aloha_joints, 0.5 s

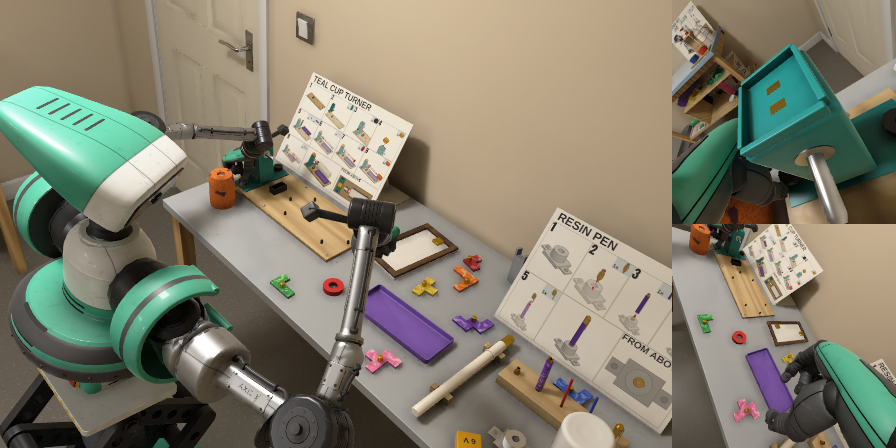R joints 110 89 -64 119 110 -85 1, 395 -299 308, 0 -1 -100, 82 58 0, 23, tips 15 21 124, 15 73 125, 6 43 74, -10 41 66, -21 39 60. L joints 103 34 -116 52 75 -90 115, 624 413 32, -2 -2 -100, 11 -99 2, 6, tips -2 -31 124, 32 -59 125, 6 -44 69, -10 -42 62, -21 -40 56. Torso joints 224. Base. Camera -265 -870 1068, 57 56 -61, 73 -68 6
[1.799, 0.600, -2.017, 0.913, 1.302, -1.573, 2.014, 0.06, -0.002, -0.031, 0.124, 0.032, -0.059, 0.125, 0.006, -0.044, 0.069, -0.010, -0.042, 0.062, -0.021, -0.040, 0.056, 1.922, 1.545, -1.117, 2.083, 1.915, -1.485, 0.019, 0.24, 0.015, 0.021, 0.124, 0.015, 0.073, 0.125, 0.006, 0.043, 0.074, -0.010, 0.041, 0.066, -0.021, 0.039, 0.060, 0.224, 0.000, 0.000, 0.000]

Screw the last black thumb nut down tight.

[1.799, 0.600, -2.017, 0.913, 1.302, -1.572, 2.014, 0.15, 0.018, -0.028, 0.123, 0.015, -0.063, 0.124, 0.006, -0.045, 0.068, -0.010, -0.042, 0.061, -0.021, -0.040, 0.056, 1.922, 1.545, -1.117, 2.083, 1.915, -1.485, 0.019, 0.24, 0.015, 0.021, 0.125, 0.015, 0.073, 0.125, 0.006, 0.043, 0.074, -0.010, 0.041, 0.066, -0.022, 0.039, 0.059, 0.224, 0.000, 0.000, 0.000]
